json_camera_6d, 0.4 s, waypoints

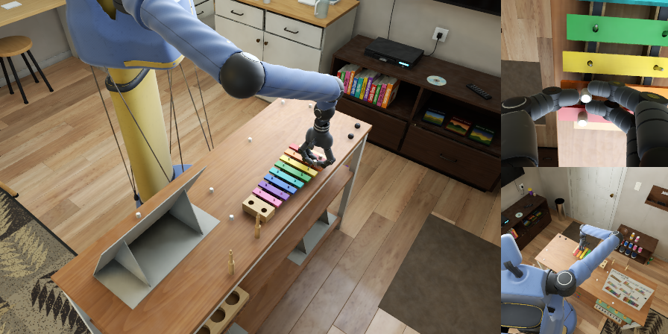R 266 -16 1572, -1 73 69, -79 -43 44, 9, tips 0 -18 159, 15 14 160, -15 12 160. Base. Camera 1131, 1 -72 -70
{"arm": {"position": [0.266, -0.016, 1.572], "rotation": [-0.611, 0.538, -0.580, -0.791, -0.426, 0.438], "gripper": 0.009, "thumb": [0.000, -0.018, 0.159], "index": [0.015, 0.014, 0.160], "middle": [-0.015, 0.012, 0.160]}, "base": [0.000, 0.000, 0.000]}

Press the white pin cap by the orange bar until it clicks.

{"arm": {"position": [0.264, -0.027, 1.564], "rotation": [-0.611, 0.539, -0.580, -0.791, -0.426, 0.438], "gripper": 0.023, "thumb": [0.000, -0.024, 0.159], "index": [0.015, 0.022, 0.160], "middle": [-0.015, 0.022, 0.160]}, "base": [0.000, 0.000, 0.000]}
